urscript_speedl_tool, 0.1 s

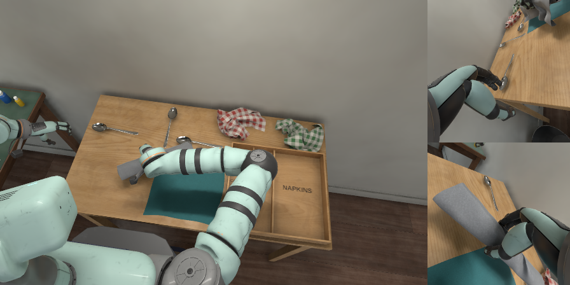R -194 886 390, -1 100 0, -45 0 89, 35, tips 12 16 104, 18 63 105, 3 64 105. L -519 883 477, 11 99 8, -79 14 -60, 49, tips 13 -9 104, 18 -70 105, 3 -70 105. Base. Camera 985, 3 88 47, 100 -3 0

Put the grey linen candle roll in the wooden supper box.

speedl(in_tool([-0.108, -0.101, -0.006, 0.01, -0.04, -0.39]), a=5) # right
rq_move(190) # right
set_thumb([0.000, 0.000, 0.000]) # right
set_index([0.000, 0.000, 0.000]) # right
set_middle([0.000, 0.000, 0.000]) # right
speedl(in_tool([0.000, 0.000, 0.000, 0.00, 0.00, 0.00]), a=5) # left
rq_move(99) # left
set_thumb([0.000, 0.000, 0.000]) # left
set_index([0.000, 0.000, 0.000]) # left
set_middle([0.000, 0.000, 0.000]) # left
set_base([0.000, 0.000, 0.00])
